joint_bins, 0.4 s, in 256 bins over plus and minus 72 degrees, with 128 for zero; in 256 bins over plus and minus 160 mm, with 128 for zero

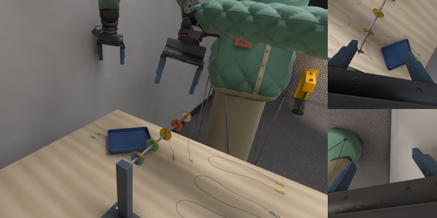R joints 143 15 106 143 -108 -34 -141, 200 -629 185, 0 0 -100, 0 -100 0, 110. L joints 93 8 -87 124 -113 98 -59, 526 -201 252, 44 -9 -89, 9 -99 14, 92. Torso joints 654. Camera 1076 -40 473, -84 -29 -47, -36 93 7

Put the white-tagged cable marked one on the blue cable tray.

128 128 128 128 128 128 128 255 134 114 112 139 117 131 157 175 128
